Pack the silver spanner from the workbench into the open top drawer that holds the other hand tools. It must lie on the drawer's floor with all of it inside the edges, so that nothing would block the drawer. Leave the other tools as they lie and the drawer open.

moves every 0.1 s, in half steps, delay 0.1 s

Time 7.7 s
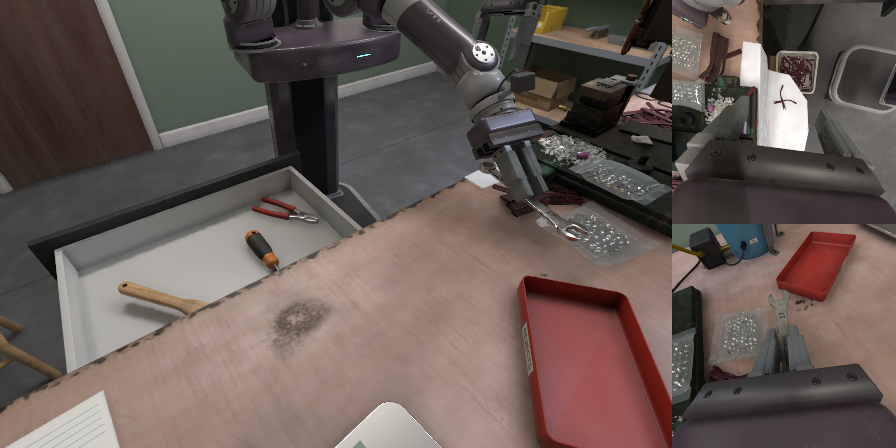C541 R573579358529557423406500465017e506520443 L578553439481594471454518587094e555458500

hold
hold
hold
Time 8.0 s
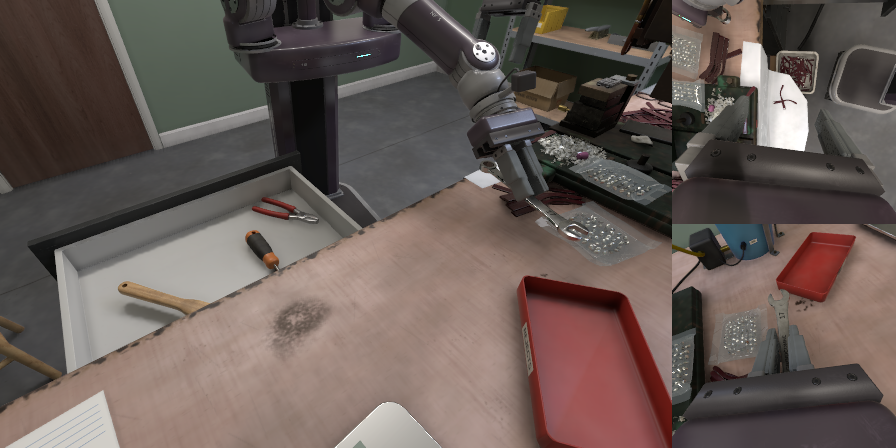C541 R573579358529557423406500465017e506520443 L578553439482594471454518587094e555458500

hold
R495494502
hold
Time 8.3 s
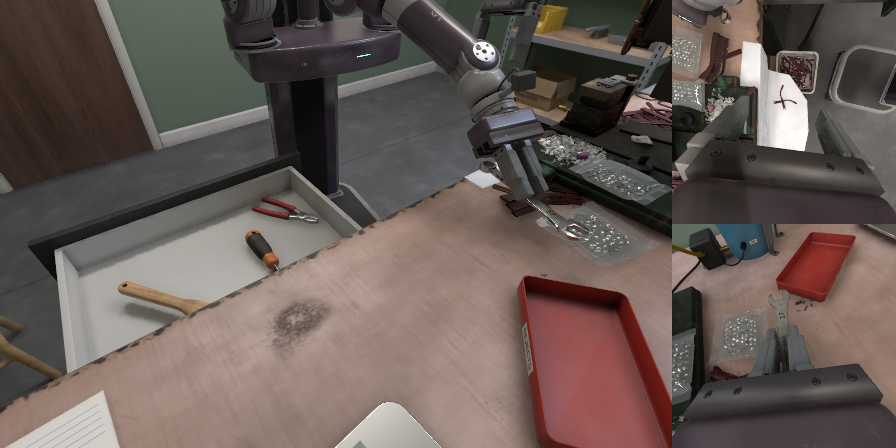C541 R573579358528557423406500465017e506520443 L578553439482594471454518587094e555458500

hold
hold
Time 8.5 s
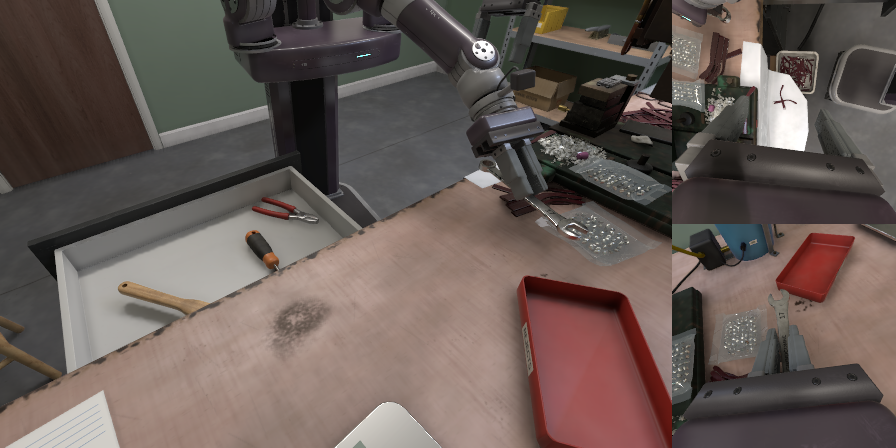C541 R573579358529557423406500465017e506520443 L578553439482594471454518587094e555458500

R478496502499498502500
R453494501499494506500
R426492502498488508500
